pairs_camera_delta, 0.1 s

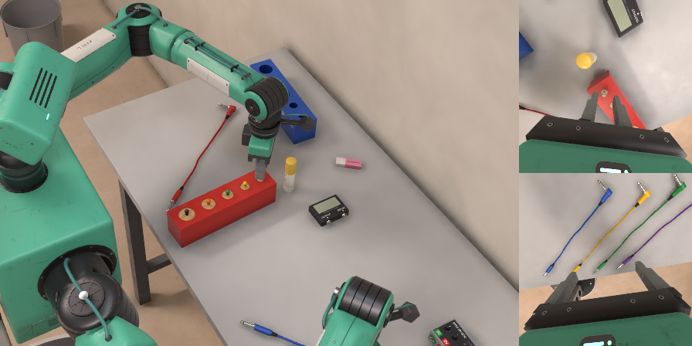R 153 342 1373, -4 67 74, 50 65 -57, 110. L 5 -11 1769, -4 68 74, -18 72 -67, 28. Base. Camera 2205, 4 -67 -74

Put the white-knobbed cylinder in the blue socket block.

R: position x=+0 y=+0 z=+0 rotation rx=+0.0 ry=+0.1 rz=-0.1 | L: position x=-1 y=+2 z=+7 | base forward=+0 left=+0 turn_left=+0.0
